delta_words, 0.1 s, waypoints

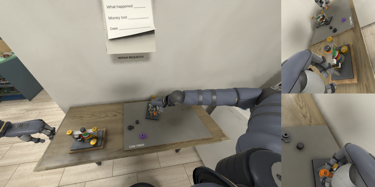R 99 510 402, 1 100 -1, -69 1 72, 5, tips 15 32 124, 16 59 125, 7 45 63, -10 41 57, -22 41 51. L -460 465 205, 6 100 3, -85 7 -53, 18, tips 15 -30 124, 24 -63 126, 6 -63 125, -10 -40 66, -21 -39 60. Base. Camera 1509, 0 65 76, 100 0 0

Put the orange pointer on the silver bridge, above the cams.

R up 25 away 13 ccw 14 close 5t502513496i502486495m500500500r500502499l500500500 L left 1 down 1 tipaway 0 open 1t499499500i500500500m500499500r500500500l501500499 B500500499
